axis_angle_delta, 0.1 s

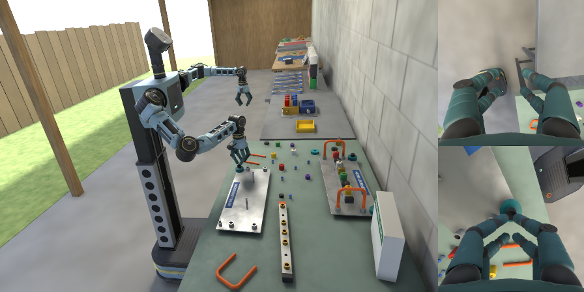R 447 -97 910, 0 0 -100, -87 49 0, 6, tips 19 -11 131, 19 11 131, -19 10 131, -19 -10 131. L 410 514 1030, 0 0 -100, 98 -21 0, 33, tips 19 24 131, 19 -25 131, -19 -24 131, -19 24 131. Base. Camera 655 -1348 1607, -22 88 -43, 97 19 -12

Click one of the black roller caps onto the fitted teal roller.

right position: 0.0 0.0 -0.3; gripper: 0.0; thumb: 0.0 0.5 0.0; index: 0.0 -0.6 0.0; middle: 0.0 -0.4 0.0; ring: 0.0 0.5 0.0
left position: 0.0 0.0 0.0; gripper: 3.3; thumb: 0.0 -0.1 0.0; index: 0.0 0.1 0.0; middle: 0.0 0.0 0.0; ring: 0.0 0.0 0.0
